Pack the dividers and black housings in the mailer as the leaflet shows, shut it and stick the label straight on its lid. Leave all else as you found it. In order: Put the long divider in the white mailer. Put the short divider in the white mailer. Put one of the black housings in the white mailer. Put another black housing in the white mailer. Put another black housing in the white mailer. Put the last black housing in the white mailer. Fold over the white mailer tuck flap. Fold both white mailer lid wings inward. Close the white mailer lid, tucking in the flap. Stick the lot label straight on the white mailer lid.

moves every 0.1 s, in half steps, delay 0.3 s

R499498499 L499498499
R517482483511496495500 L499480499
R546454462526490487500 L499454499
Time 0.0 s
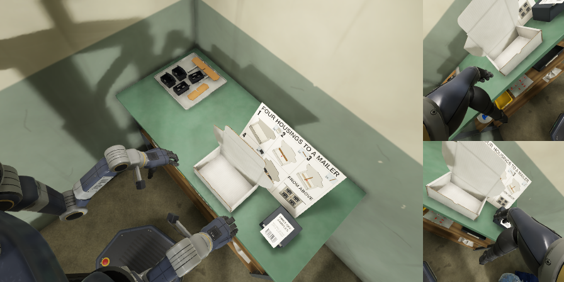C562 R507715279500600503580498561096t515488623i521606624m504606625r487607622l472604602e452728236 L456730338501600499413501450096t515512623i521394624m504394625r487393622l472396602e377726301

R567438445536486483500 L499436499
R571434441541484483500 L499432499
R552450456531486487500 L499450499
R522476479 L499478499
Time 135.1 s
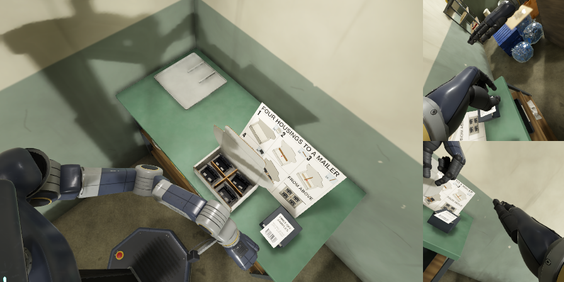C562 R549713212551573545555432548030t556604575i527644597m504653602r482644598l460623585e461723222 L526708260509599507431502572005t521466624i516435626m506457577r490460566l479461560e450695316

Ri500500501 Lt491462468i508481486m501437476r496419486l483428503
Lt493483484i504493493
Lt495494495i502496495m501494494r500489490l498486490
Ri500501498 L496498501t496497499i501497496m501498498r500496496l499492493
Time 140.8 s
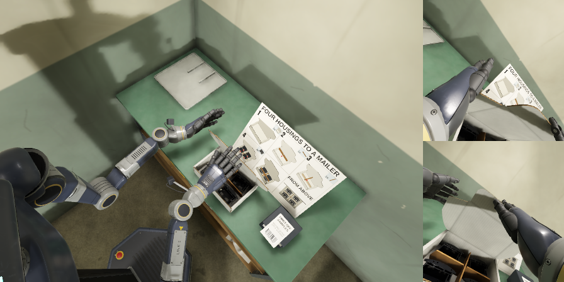C562 R514722336550569552548428550034t555604575i527648591m505657598r482649592l460623585e470723220 L511718377594503465465495407028t556396574i527357597m505350606r483355598l461379588e404722312

R511570509500500500500i500492509r500492511
R512550510503500497500i500492508m499494507r500493509
R510542510507500496500i500495505m499495506r500492509
R510540510509500495500i500500499m500499501r500492508
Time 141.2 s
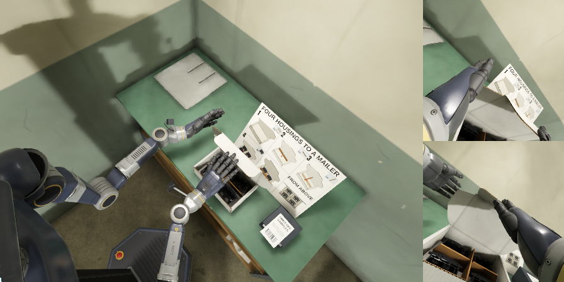C562 R515734337554563556543423546031t555604575i527645593m505655600r482647595l460623585e468723218 L511719378594503465465495406028t556396574i527357597m504350606r483355598l461379588e404722312

R511534509504498496500i500498502
R500504497496500504500i500501501m500501499r500496504
R489470486487500515500i500502501
R485450481481500521500r500497503
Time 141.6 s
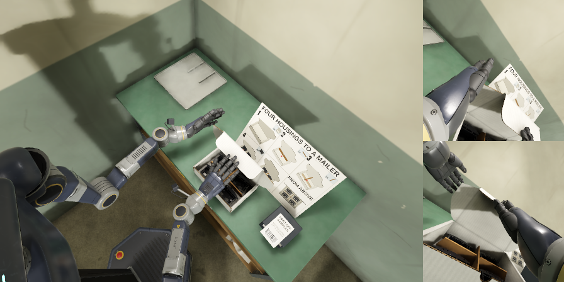C562 R518741340557557559539418541028t555604575i527642596m504652603r482643600l460623585e472723221 L511718377594503465465495406028t556396574i527357597m505350606r483355598l461379588e404722312

R485446481478500521500m500500499r500497502
R490450487475500523500i499501499 Ll500501501
R499458496474500525500i500501498r499499500 Ll499498497
R519474517480498519500i500501498r499501500
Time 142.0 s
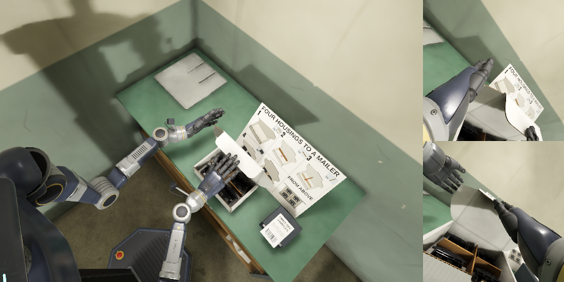C562 R515732337549570551549429551030t555604575i527644597m504653603r483642601l460623585e468723219 L511718377594503465465495406028t556396574i527357597m505350606r483355598l461379588e404722312

R539488535485498514500r500501499
R539496535490500510500i500500499r500502498e565480546
R530498526494500506500i500499500r500502497
R515500513497500503500i501500499r500502498
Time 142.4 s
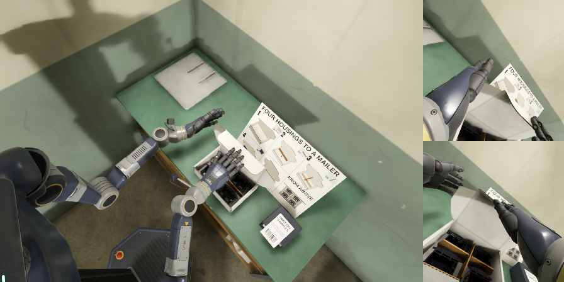C562 R518727340538583540557445561030t555604575i527644597m504653602r482642600l460623585e479721227 L511718377594503465465495406028t556396574i527357597m505350606r483355598l460380588e404722312

Ri501501498
hold
Ri501502497
Ri501502496
